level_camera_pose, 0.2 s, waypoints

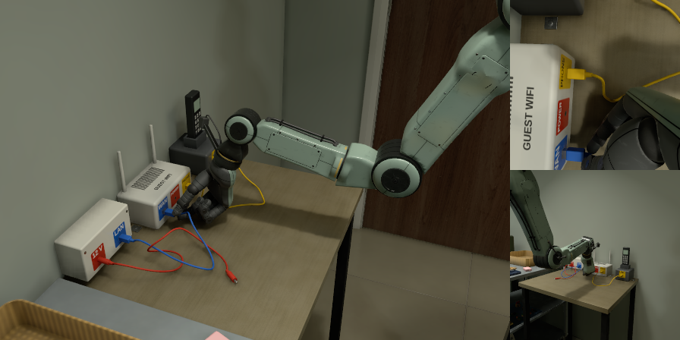R -172 784 1057, -77 49 -40, 33 85 41, 0, tips 20 44 149, 22 69 150, 8 53 90, -13 48 80. Base. Camera 1608, 0 53 85, 100 0 0
R457696514423549460533585541000t500500500i500500500m500500500r500500500 B500500500

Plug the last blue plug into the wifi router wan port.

Rt500505500i500495500
